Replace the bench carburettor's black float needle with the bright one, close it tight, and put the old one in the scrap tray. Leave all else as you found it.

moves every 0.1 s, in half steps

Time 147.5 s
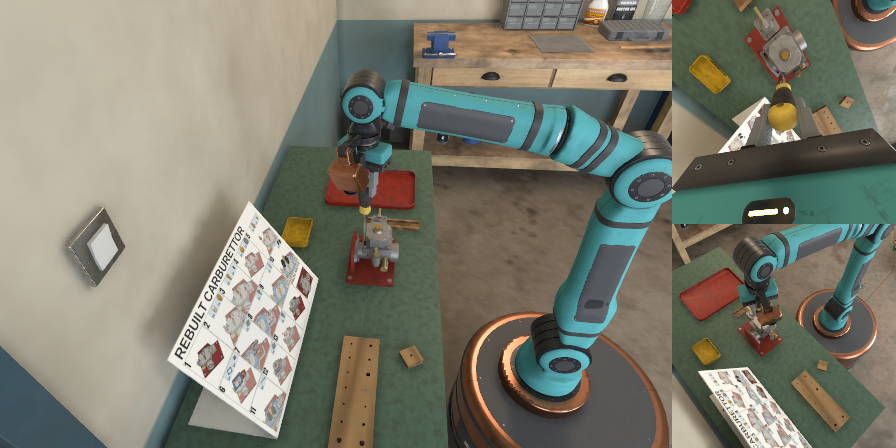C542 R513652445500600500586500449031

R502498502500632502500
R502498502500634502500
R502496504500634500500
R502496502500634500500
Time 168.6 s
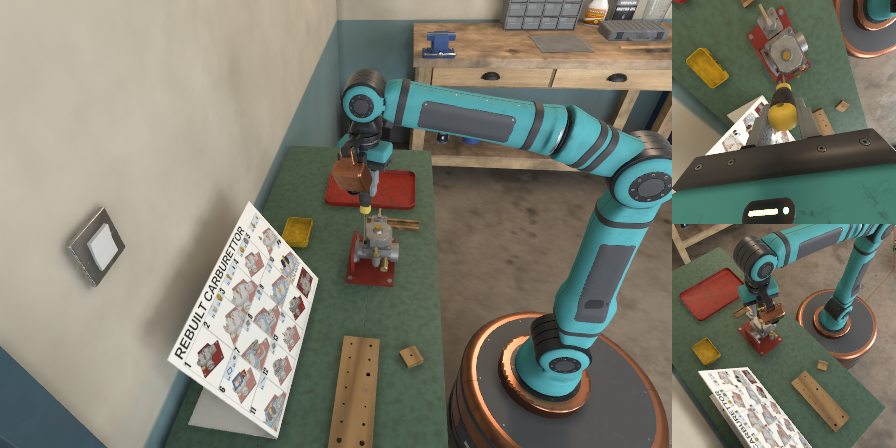C542 R513652445500600500585500447031

R500498502500632502500
R502498502500632502500
R502496502500634500500
R502496502500634500500
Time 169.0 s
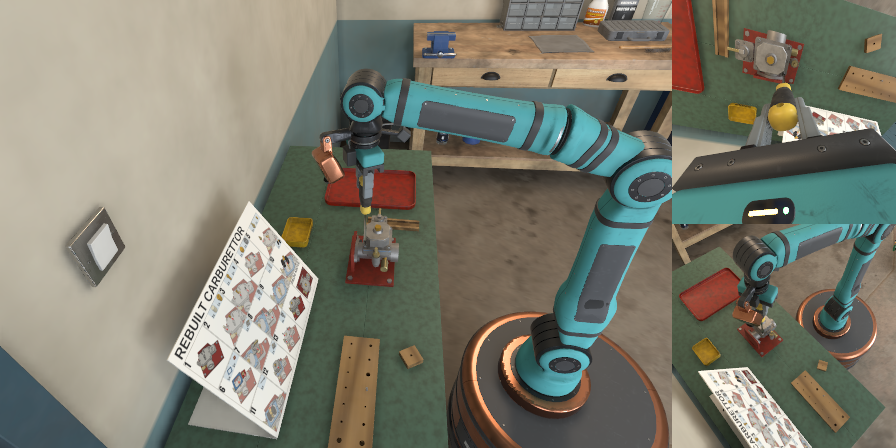C542 R513652445500600500531500405031

R502498504500634500500
R504498504500634500500
R504498502500634500500
R504496502502634500500
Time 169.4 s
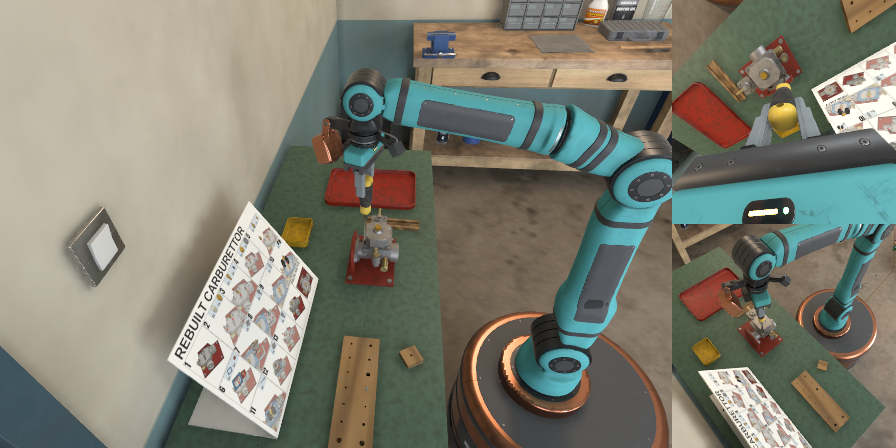C542 R513652446500600499444499417031

R504498502502632500500
R504496502502632500500
R504498502500616500500
R504496500500596500500
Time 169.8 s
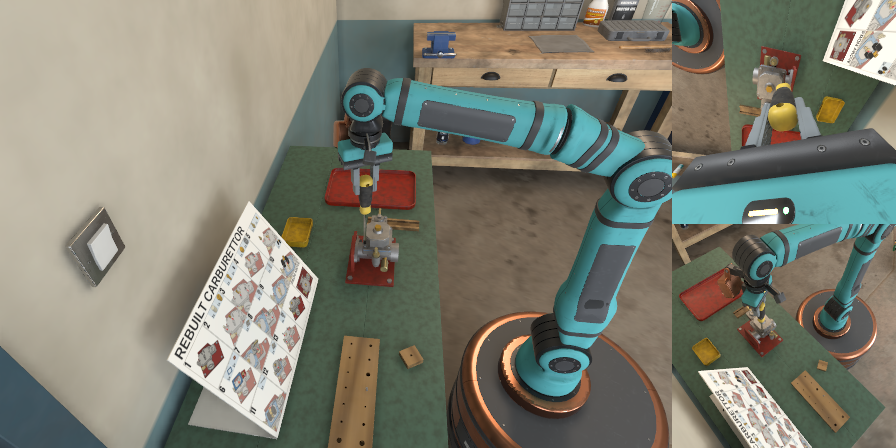C542 R513652446500600500402500479031

R504502500500560500500
R502504500500530500500
R502506500
hold
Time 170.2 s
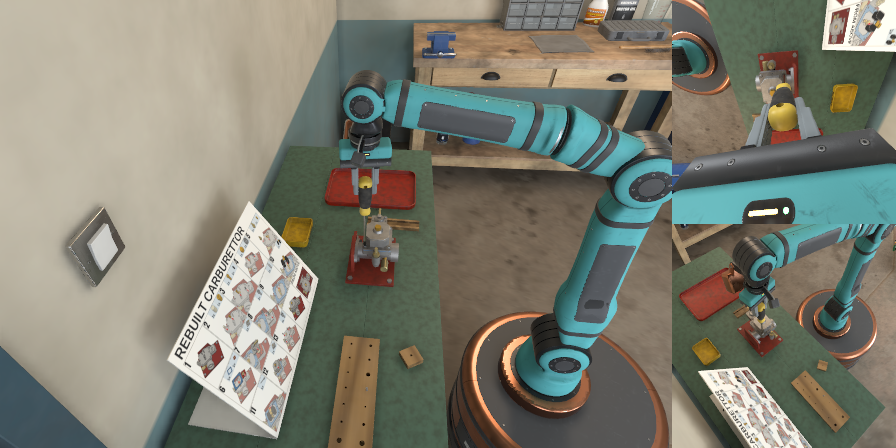C542 R513653446500600500400500498031

hold
hold
R502498500500456500500
R500498500500410500500
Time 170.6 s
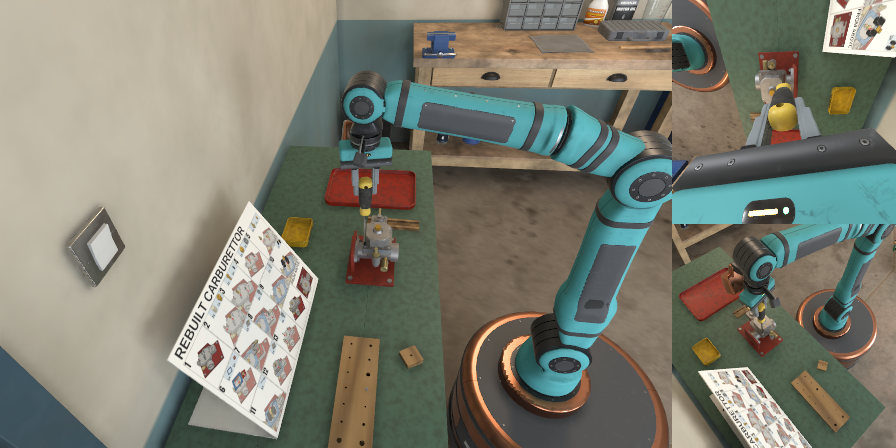C542 R513653446500600500401500486031

R500498500500374500500
R500498498500366500500
R502498498500366500500
R502498498500366500500
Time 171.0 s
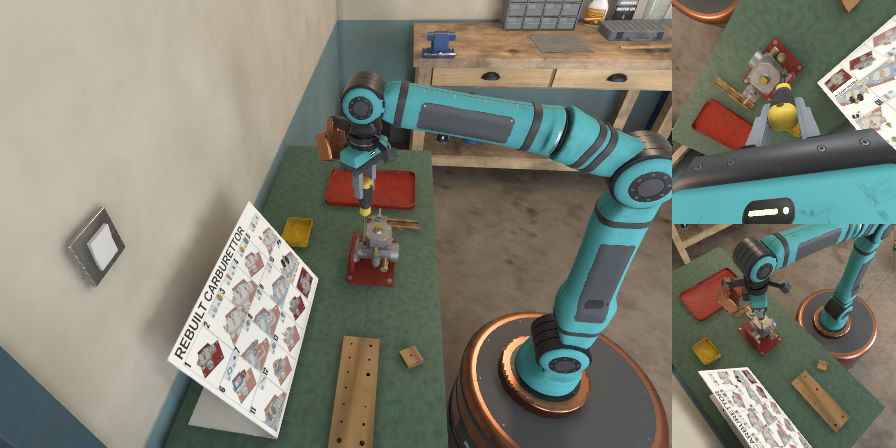C542 R513653446500600501441501419031

R502498498498366500500
R502498498498366500500
R502498498498364500500
R504498498500364500500
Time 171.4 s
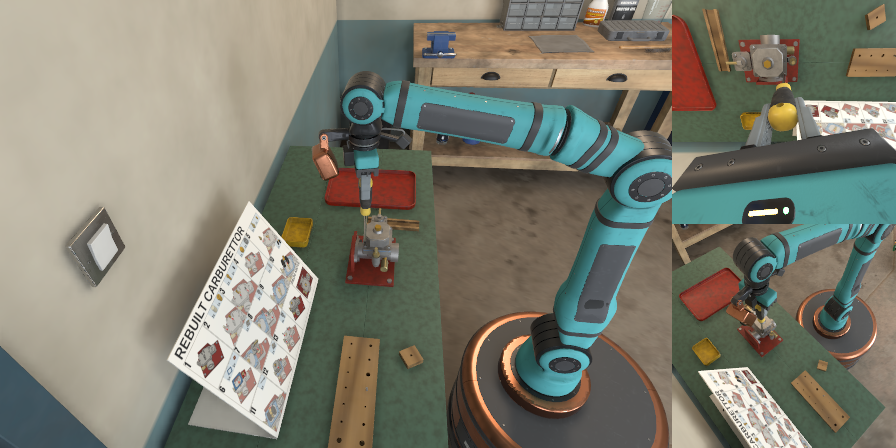C542 R513653445500600500519500402031

R504498498500364500500
R504498498500374500500
R504498500500412500500
R502498500500454500500
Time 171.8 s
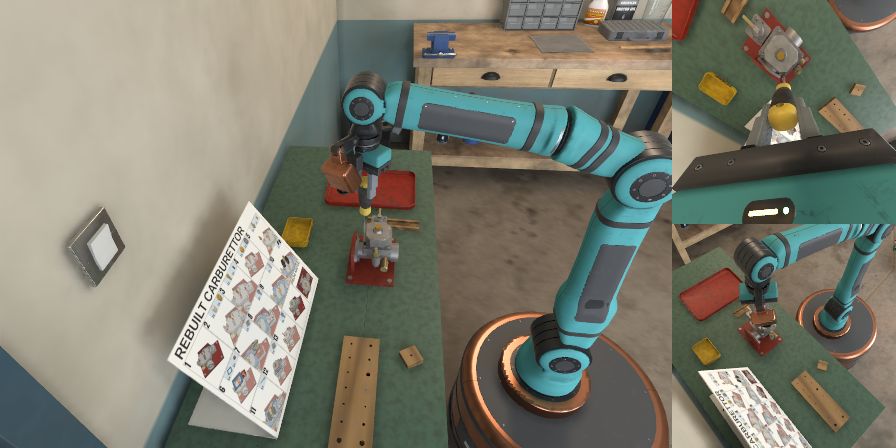C542 R513653445500600500576500435031

hold
hold
hold
R502486500
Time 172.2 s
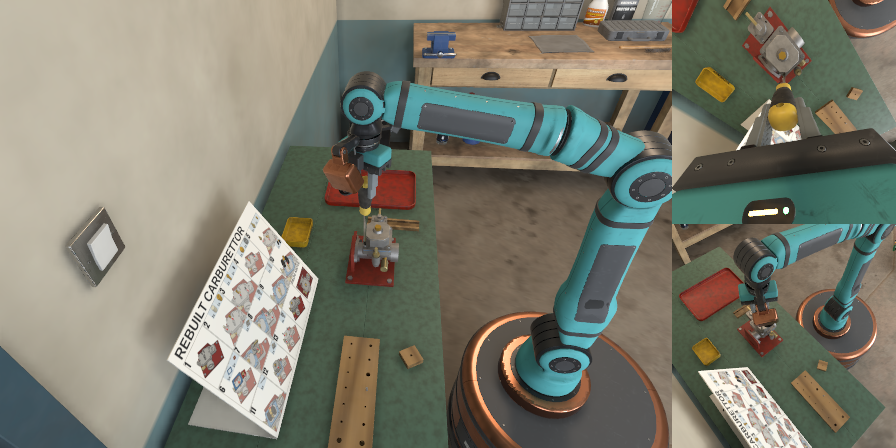C542 R513653445500600500578500437031

R504474500500504500500
R502458500500522500500
R502452498498548502500
R499466492495582507500
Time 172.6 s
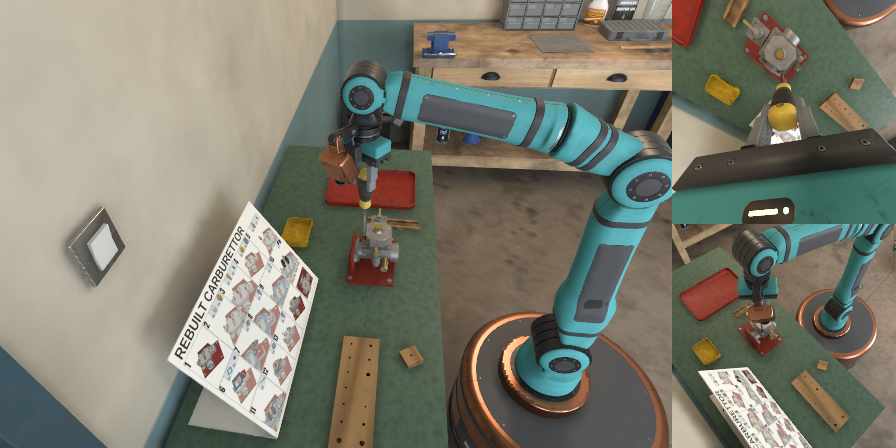C542 R513647445499600500566500425031

R500488482493608513500
R500514466492622519500
R501528454496622523500
R498536442499616524500
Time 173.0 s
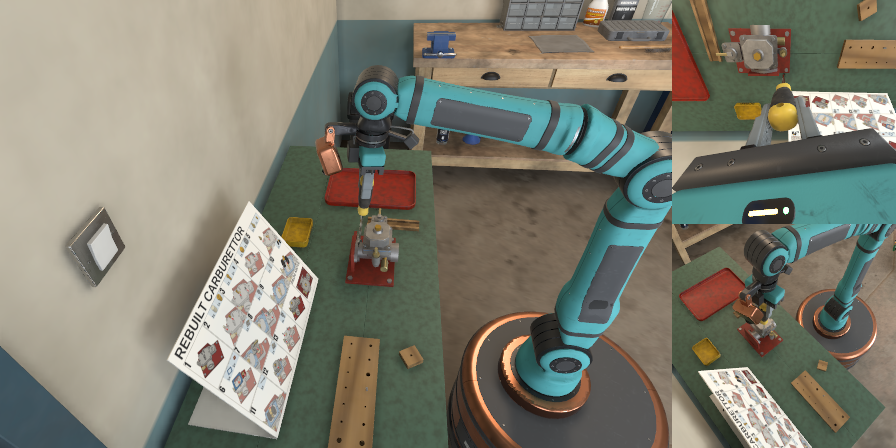C542 R512649439488599500501500400031

R493538434505612524500
R486538427507608523500
R478538422510604521500
R471538419512602519500
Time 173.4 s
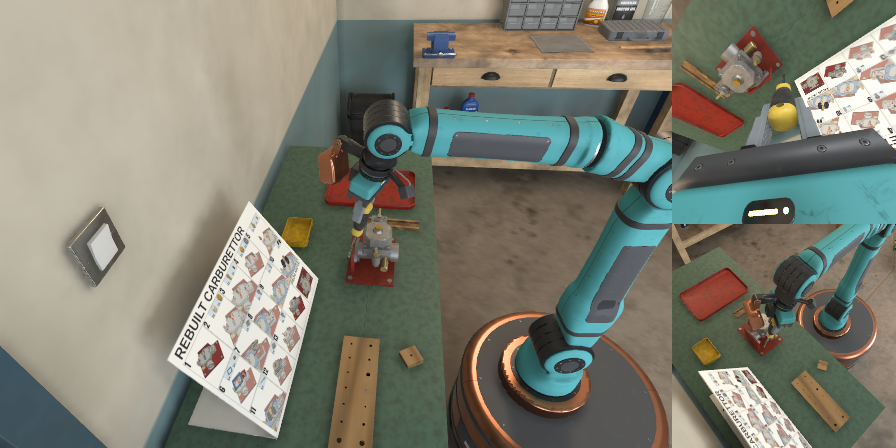C542 R509656427480597516440501420031

R459540418514602515500
R447540415515604512500
R435542414519604510500
R421550418521608506500
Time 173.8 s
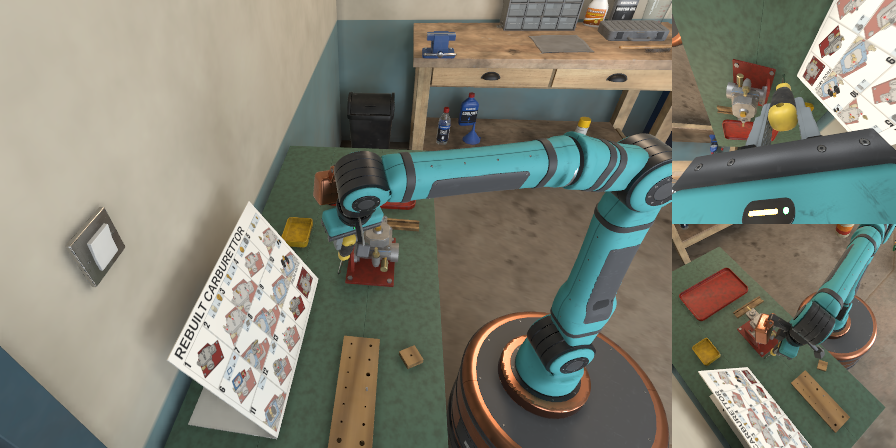C542 R499664412489593536405500470031

R418560424523602504500
R436576445520576502500
R462584464516544500500
R488576483510518501500
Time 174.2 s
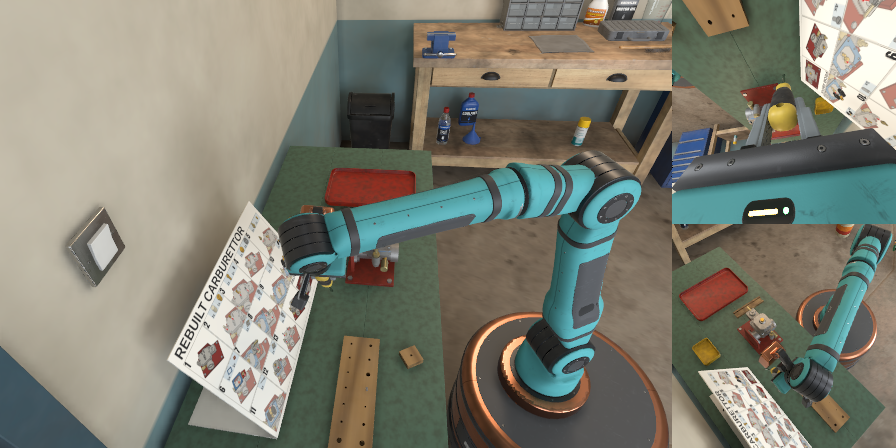C542 R488677402506588548401500512031

R499560492506506499500
R502536496
hold
hold
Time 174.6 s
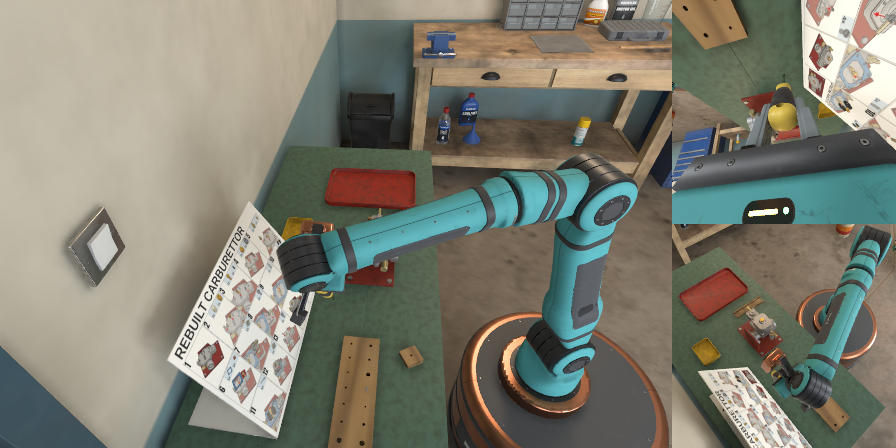C542 R488684401507587549401500514031

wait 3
R502496502
hold
hold
R501506488502500502508
R499518472
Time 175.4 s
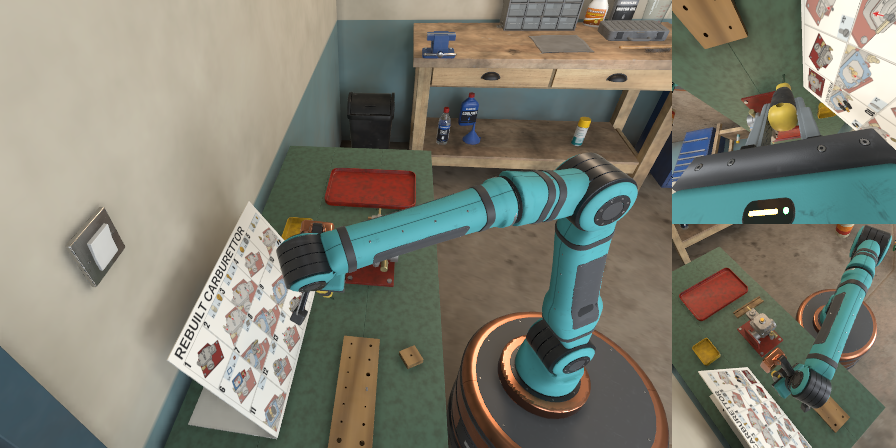C542 R488684401507587549401500514031

R496536448
R493552434498500500508
R493568430
R493580432
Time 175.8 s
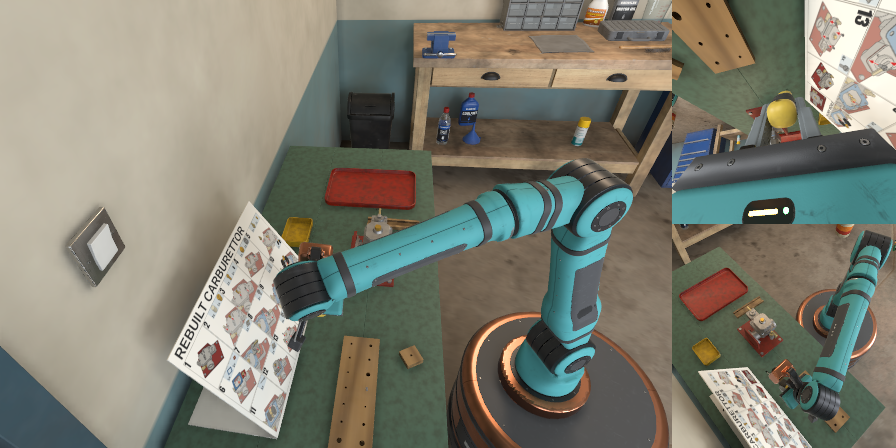C542 R487692391507586550401500514032

R494588440
R495592450
R496588462
R499578472
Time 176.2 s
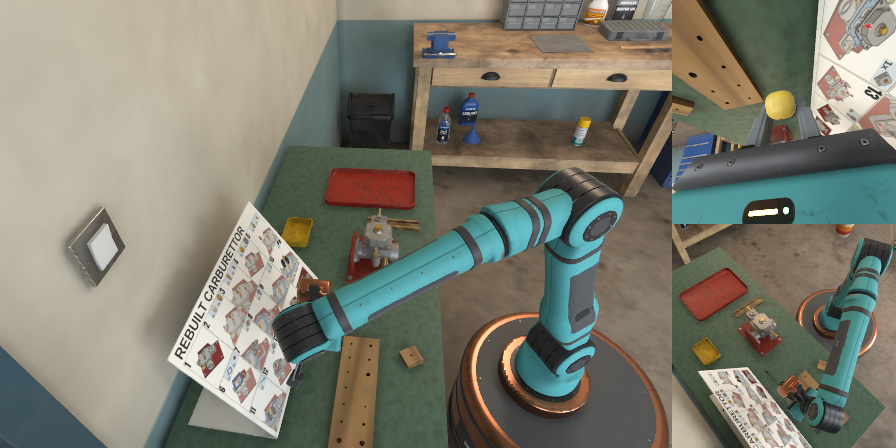C542 R485708381507586550401500514032

R500564482
R501550488
R502532496
R502518498500500500518
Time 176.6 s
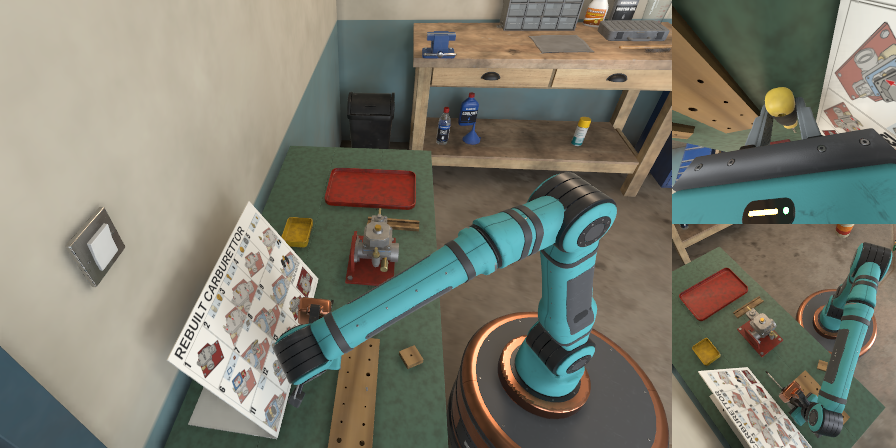C542 R485717379507587550401500514032

hold
hold
hold
hold
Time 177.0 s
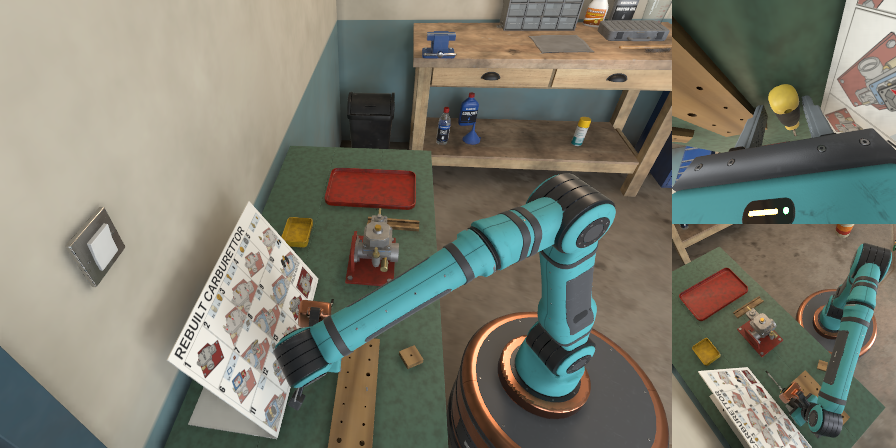C542 R485719378507586550401500514050

hold
hold
hold
R504470502
R505442506498498500500
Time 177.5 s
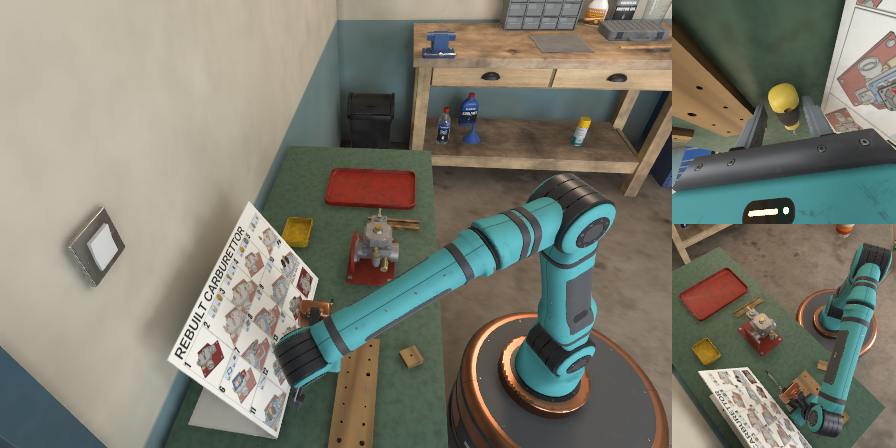C542 R485719379507586550401500514050

R513408525494486501500
R524396552490470501500
R540404588482448500500
R554424615478432498530
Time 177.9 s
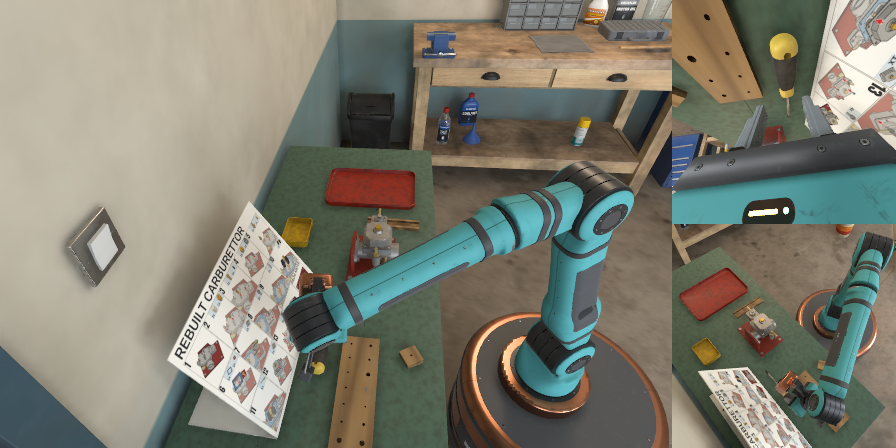C542 R488703386500589546400500499050

R562442632473422495500
R565446636473418493500
R567448634475418491500
R569448635477418488500
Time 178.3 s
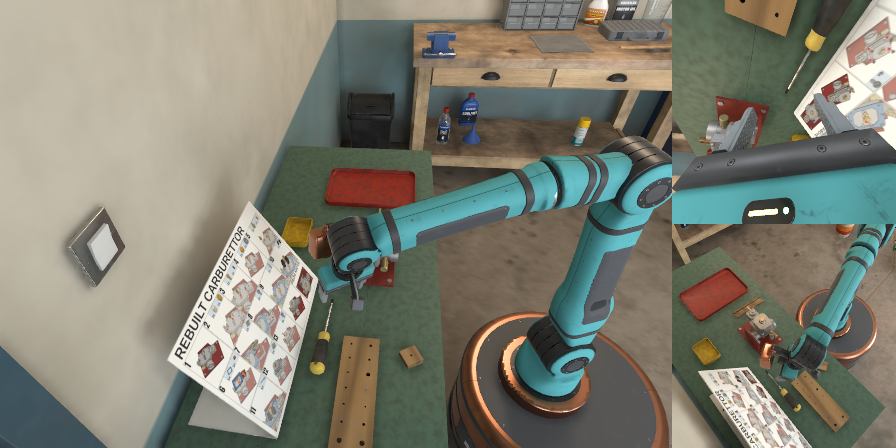C542 R499693409486595526412501452080

R573446635480418484500
R573446637482416482500
R575454639484416478500
R575468639486416477500
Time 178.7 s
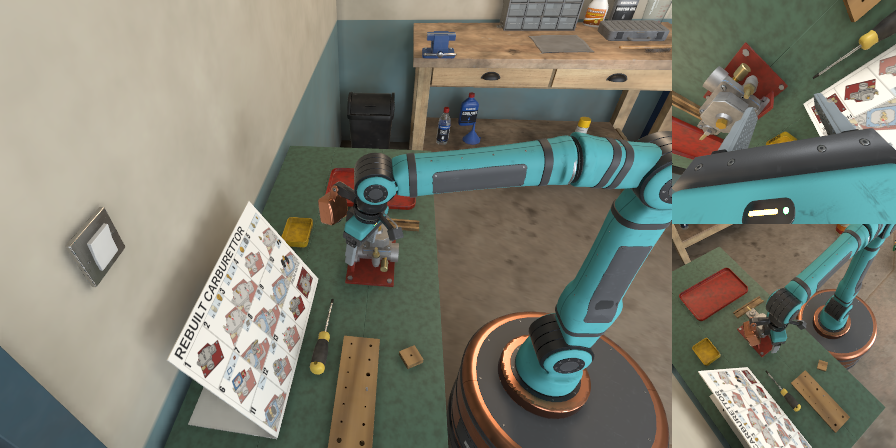C542 R511685433488599508446500416080

R570490627491424477500
R560514608494436481500
R540540570499458486500
R520558536499478492500
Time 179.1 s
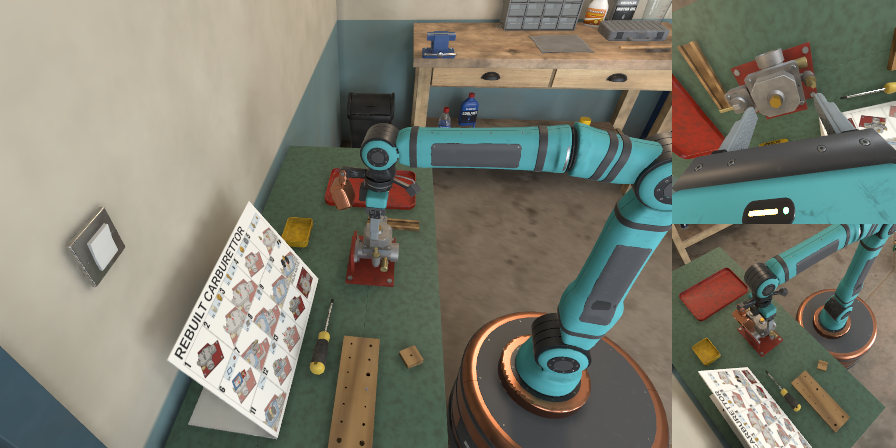C542 R521685451497600500480499402080

R507560509502492496500
R504552502
R502532500
R502514500500500500496
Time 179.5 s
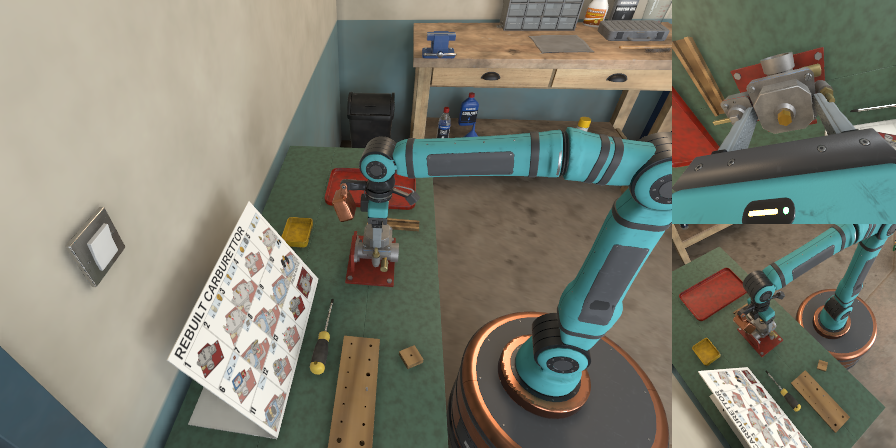C542 R522695454500600500486500401080

hold
R502498500500500500496
hold
R502498500500500500496
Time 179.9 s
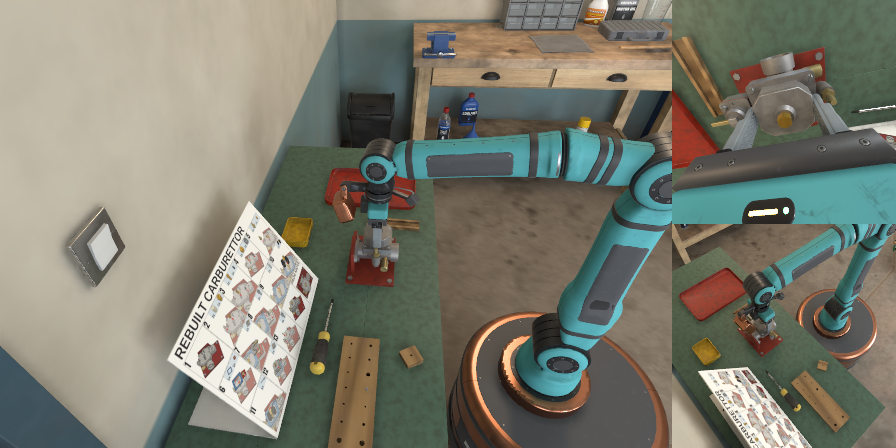C542 R522696454500600500486500401072

hold
R502496500500500500496
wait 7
R502494498
R502490498
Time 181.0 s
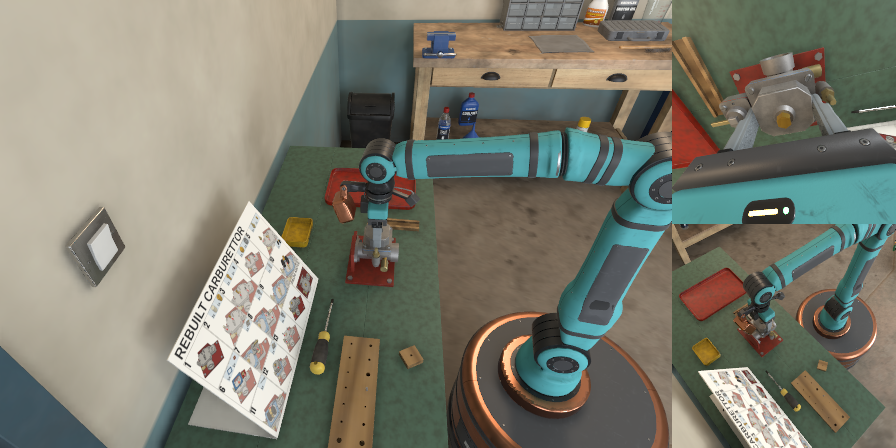C542 R522696454500600500486500401070

R502486498
R502484500
R502484500
R502486500
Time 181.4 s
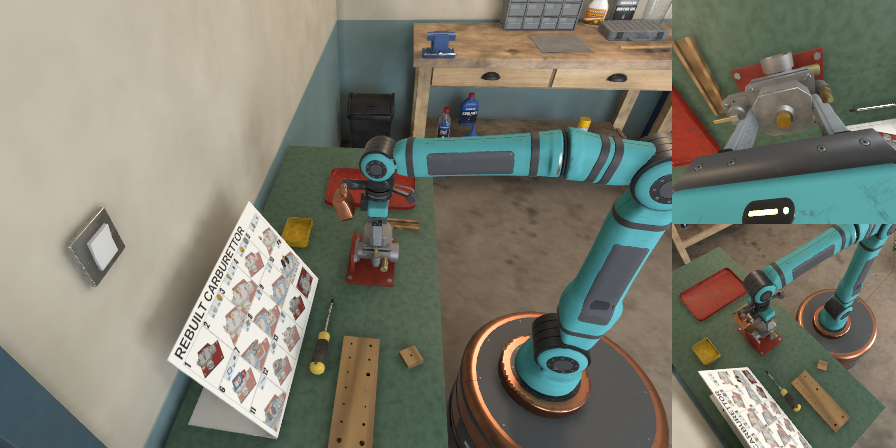C542 R522694454500600500486500401070

R502490500
hold
hold
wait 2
R502472500
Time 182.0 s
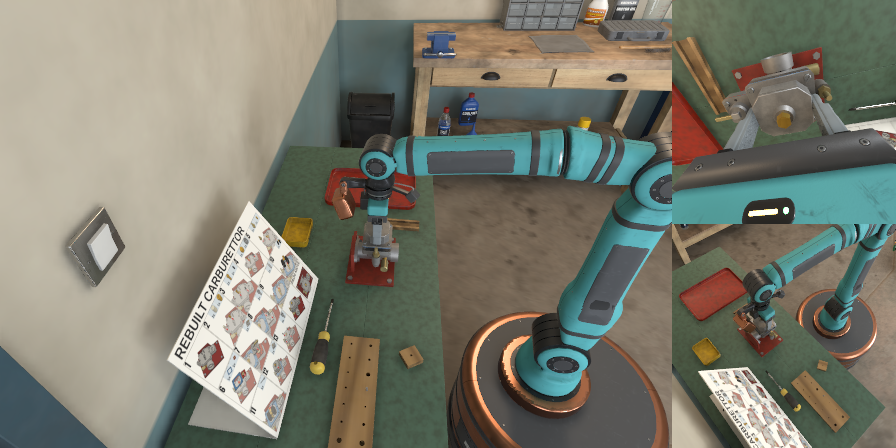C542 R522693454500600500486500401070

R504446504500504500500
R512424517500520502500
R524424540500544500500
R544444572500582500500
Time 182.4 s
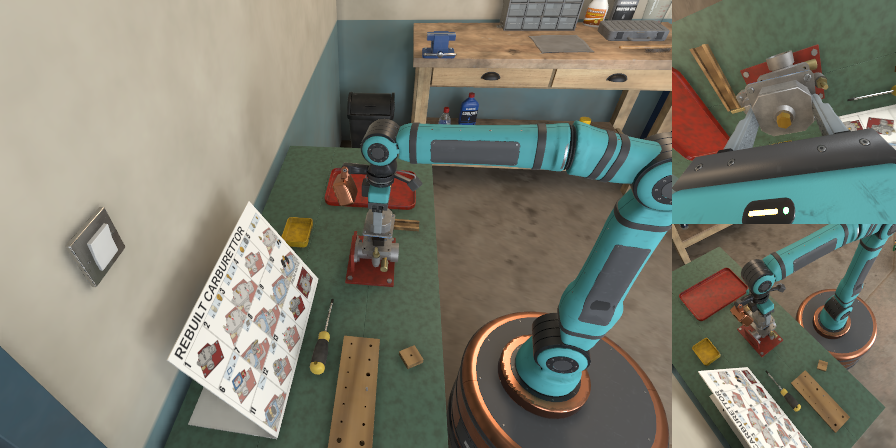C542 R524683456500600500476499403070

R559468600500614500500
R571488617502634500500
R573502621502638498500
R568538613502632498500
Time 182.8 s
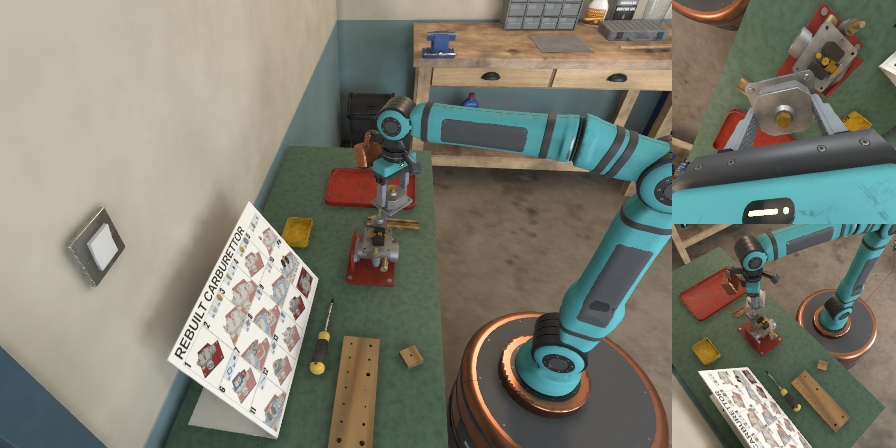C542 R534679475499600499417499444070

R561576602502618498500
R549614579502592498500
R536626554502564498500
R521610530502536500500
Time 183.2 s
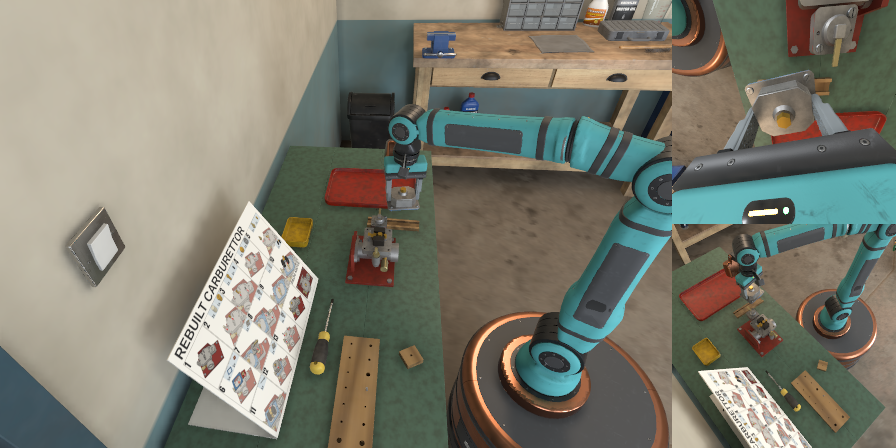C542 R543695490500600499400500501070

R511580513
R504542502
hold
hold
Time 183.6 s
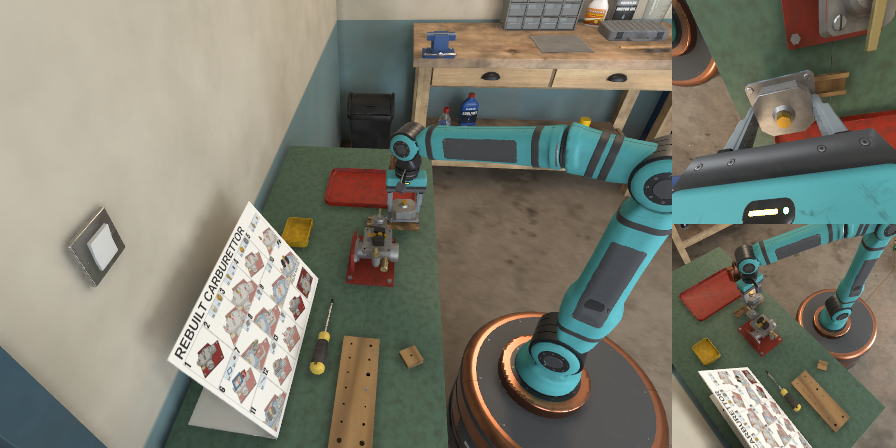C542 R544706492500600500400500508070

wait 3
R500498500
R500498498
hold
hold
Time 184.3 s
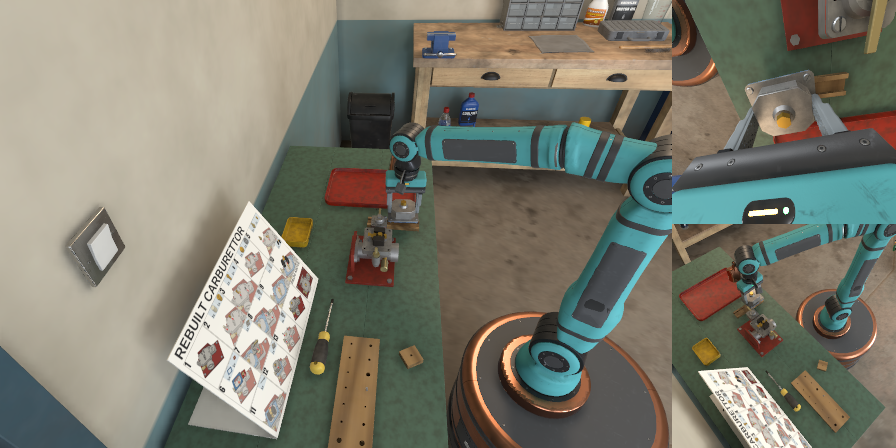C542 R544706492500600500400500508070

hold
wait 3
R510514499500510500500
R518532498500516500500
R520546498500516500500
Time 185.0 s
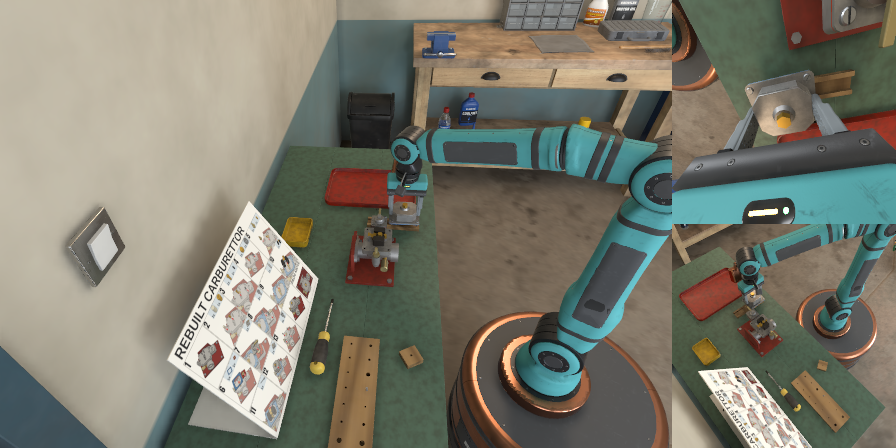C542 R546710492500600500401500514070

R512544499500510500500
R506532499
R502518500
R502506500
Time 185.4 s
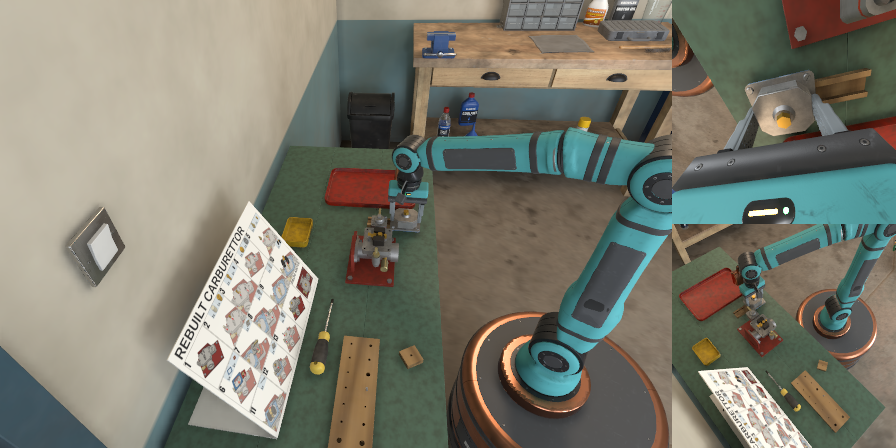C542 R547716492500600500401500517070

R502502500500500500510
hold
hold
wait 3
R502472498
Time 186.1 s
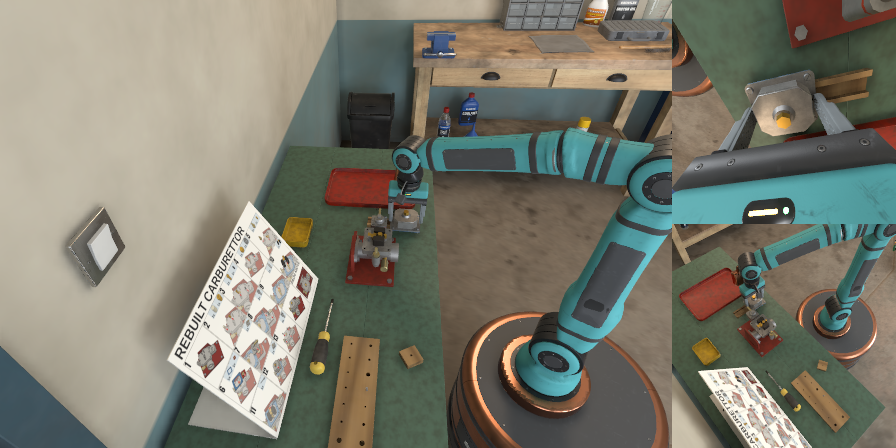C542 R547716492500600500401500517080

R500444496500498500500
R495404488500488500500
R487384475500472500500
R473378451500440500500
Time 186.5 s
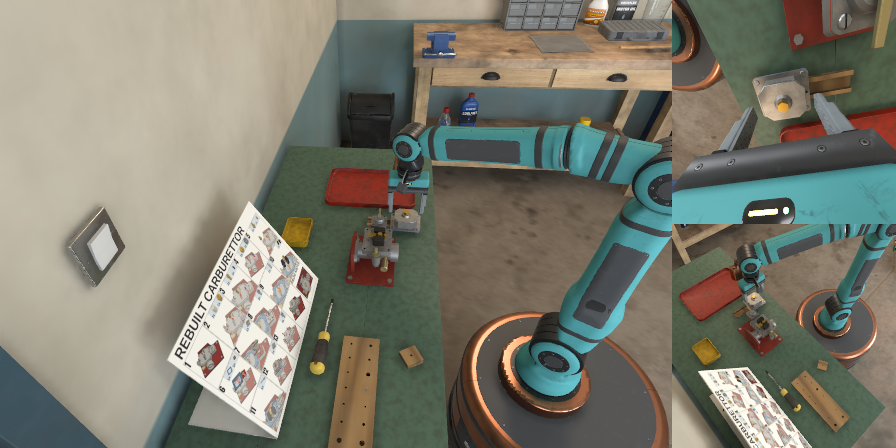C542 R546703490500600500401500511080

R458388424500410500497
R443420403500386500500
R436452392500374500500
R436476386498368500497
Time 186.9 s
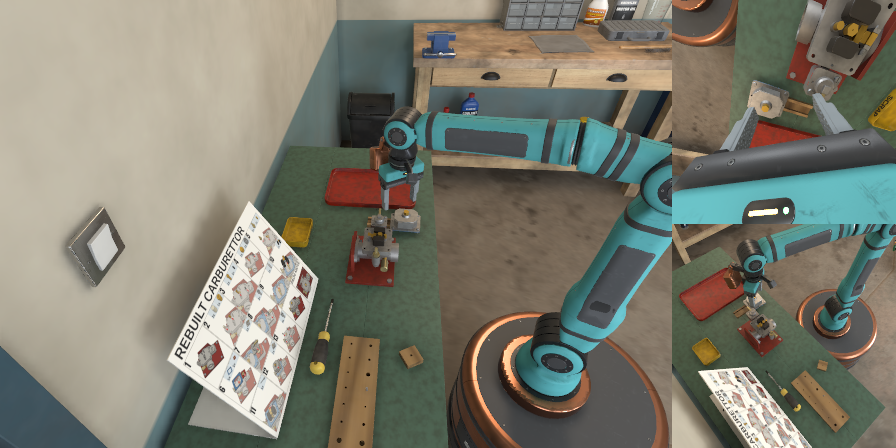C542 R537688476501600501412501452077

R436484386498366500500
R441492396498376502497
R448504409498392502500
R465528439498426502497
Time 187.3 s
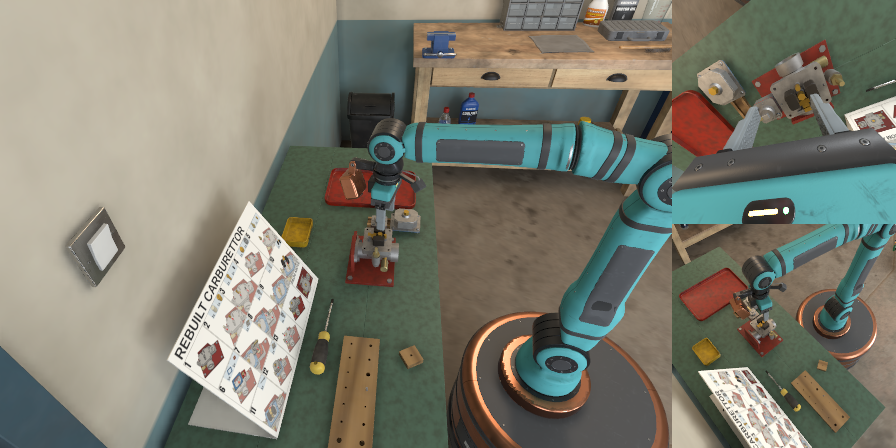C542 R526686458500600501469501405071

R482548466498460500500
R495558488498486500497
R500550496
R502532500498500500497
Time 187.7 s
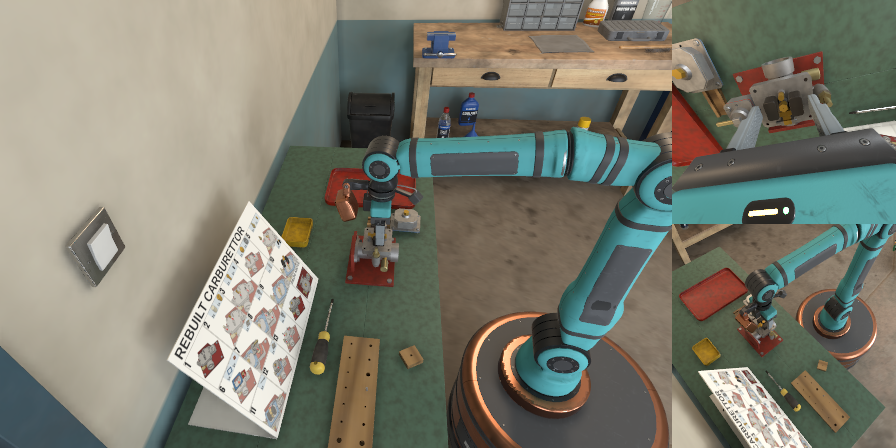C542 R524695453500600500486500401065

hold
R502502500500500500497
hold
R502498500500500500497
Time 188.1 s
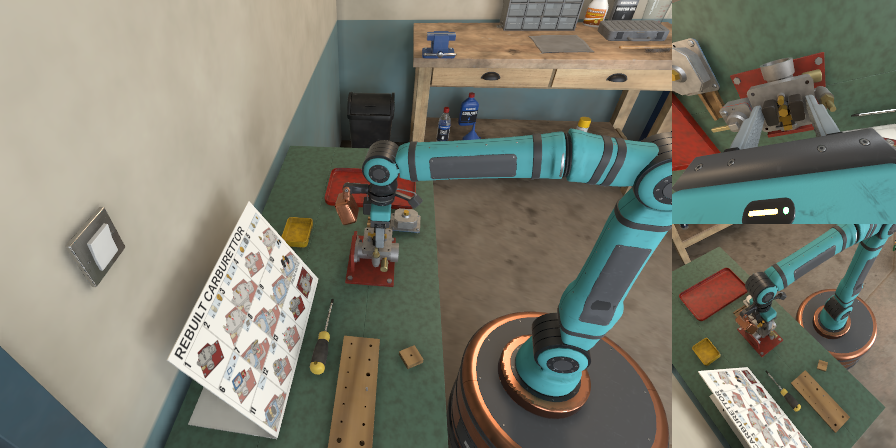C542 R524697453500600500486500401059

R502498500
R502498500500500500497
hold
hold
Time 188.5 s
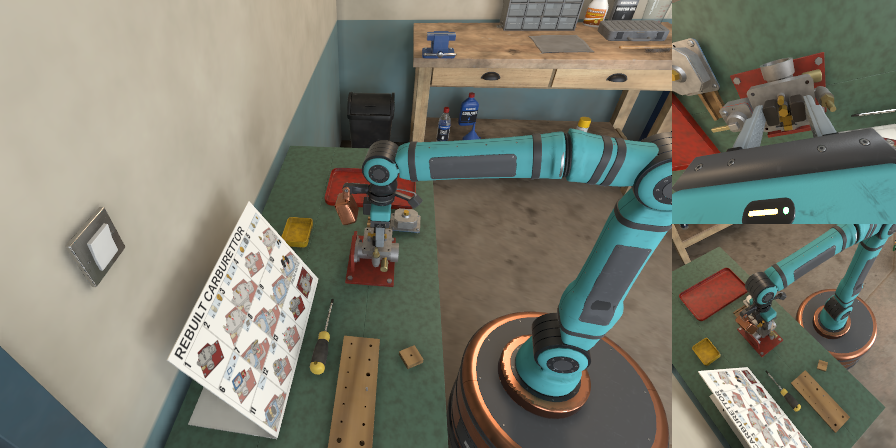C542 R524697453500600500486500401054

hold
hold
hold
hold
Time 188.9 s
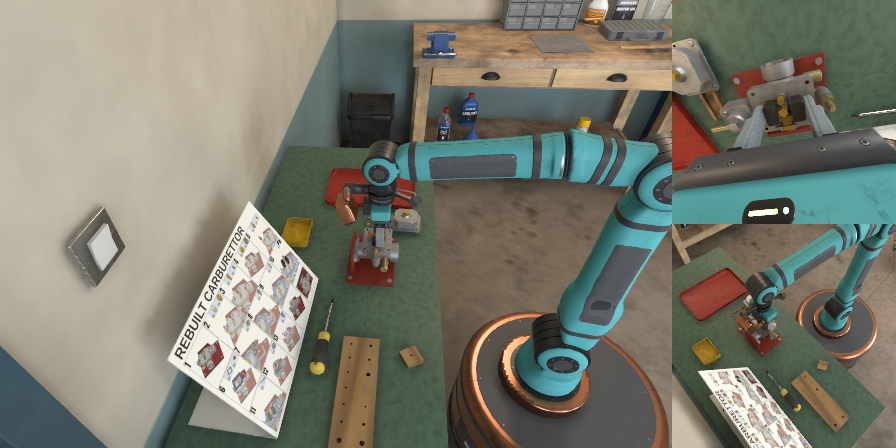C542 R524697453500600500486500401054

hold
R504498500
hold
hold
hold
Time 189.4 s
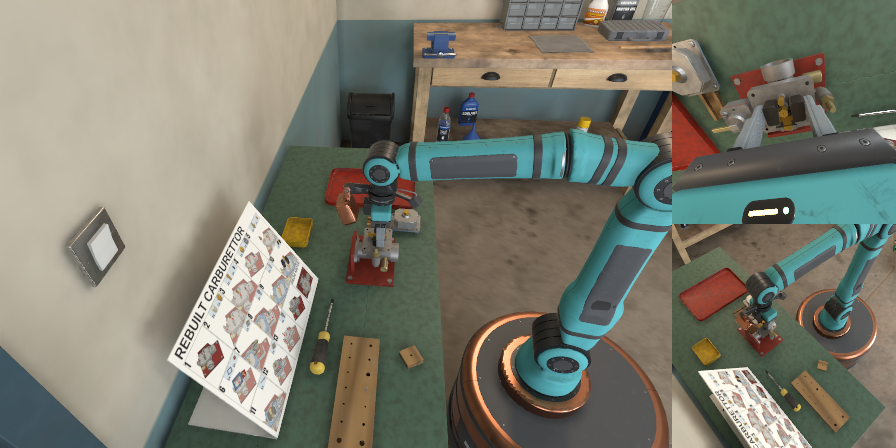C542 R524697453500600500486500401054

hold
R500492500
R498484500
R494476501
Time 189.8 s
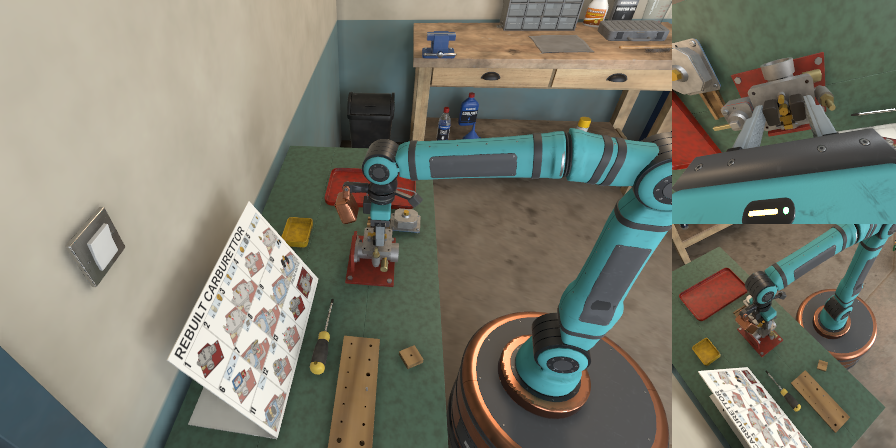C542 R524695453501600500486500401054

R490472501
R484470502
R476470503
R468476505
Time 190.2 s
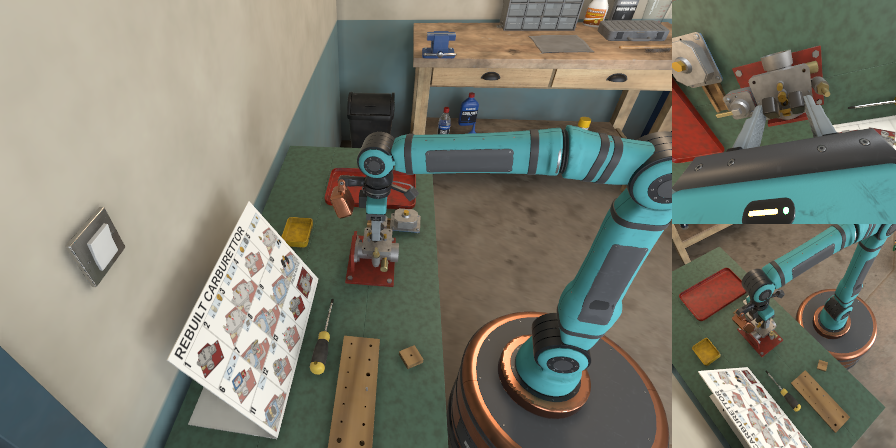C542 R521691454501600500486500401054

R464484506500500502500
R462496506
R464504504
R466512504
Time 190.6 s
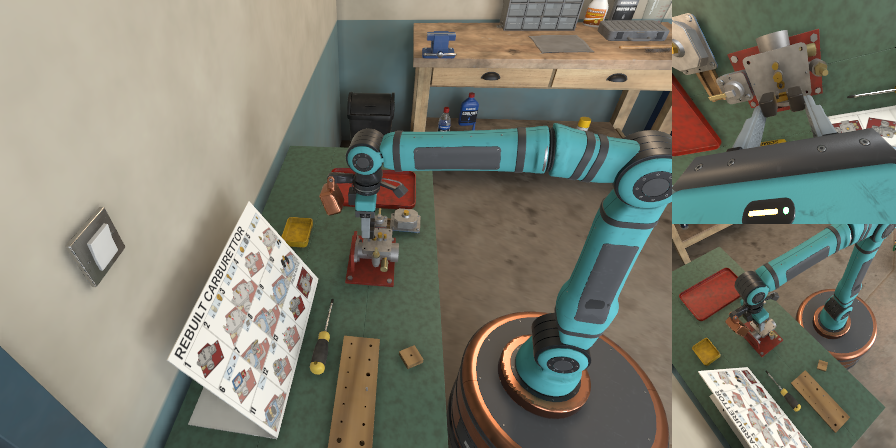C542 R514690455500600500486500401054

R470520503
R474526503
R482530502
R490532501
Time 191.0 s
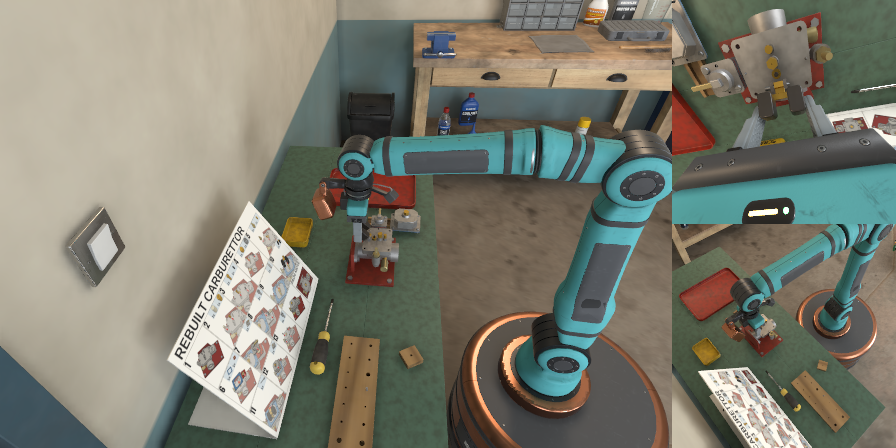C542 R509694455500600500486500401054

R498532500
R504528500
R508522499
R508516499
